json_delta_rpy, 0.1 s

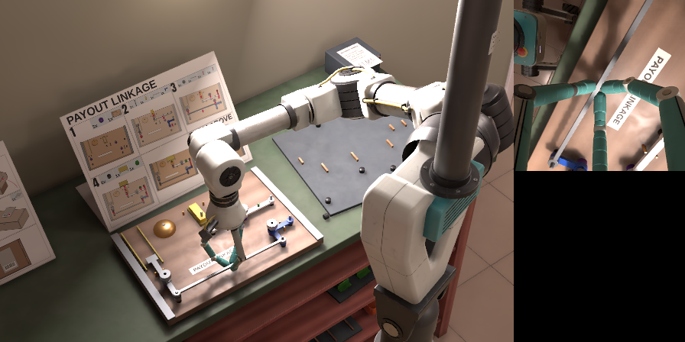R 426 41 50, -2 3 -100, 95 -31 -2, 5, tips 0 -11 199, 7 4 199, -6 4 199. Base. Camera -371 800 1395, 49 -53 -70, -76 -65 -4

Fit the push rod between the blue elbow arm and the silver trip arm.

{"arm": {"thumb": {"thumb_x": 0.0, "thumb_y": -2.1, "thumb_z": 0.1}, "index": {"index_x": 1.1, "index_y": 1.1, "index_z": 0.1}, "middle": {"middle_x": -0.9, "middle_y": 1.0, "middle_z": 0.0}}}
